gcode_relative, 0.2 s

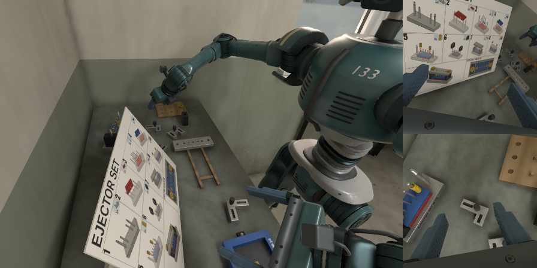R 497 -436 1004, 31 -54 -78, -88 -48 -1, 64. L 429 190 1093, 52 -75 -40, -71 -64 28, 110. Base. Camera 583 357 1424, -28 -76 -58, -95 30 7

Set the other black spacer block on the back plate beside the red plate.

T1 G91 G1 X-40.0 Y-15.1 Z-5.4 A0.5 B0.4 C-7.5 S69.4
